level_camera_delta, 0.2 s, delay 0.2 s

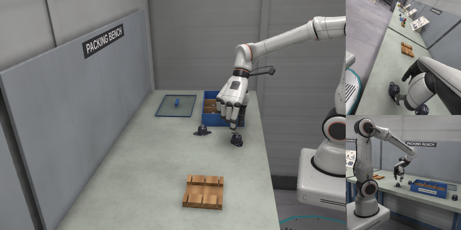R 229 577 1125, 1 100 1, -54 1 -84, 29, tips 21 31 176, 21 102 178, 9 61 105, -14 57 94, -30 55 85. Base. Camera 655, -2 42 91, 100 6 0

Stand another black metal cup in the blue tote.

R500504497499500501499t500500500i500499500m500500500r500500500l500501499 B500500500
